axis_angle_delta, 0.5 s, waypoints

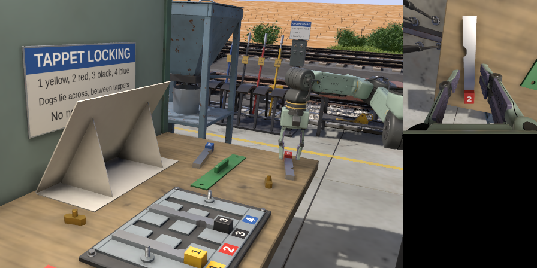R 516 -153 53, 1 0 -100, 100 0 1, 42. Base. Camera 617 1097 453, 15 -95 -28, -98 -17 5

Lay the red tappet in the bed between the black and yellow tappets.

position: -0.1 0.0 -2.5; rotation: 0.00 0.69 -0.72 0.7; gripper: 4.2
base: 0.0 0.0 0.0
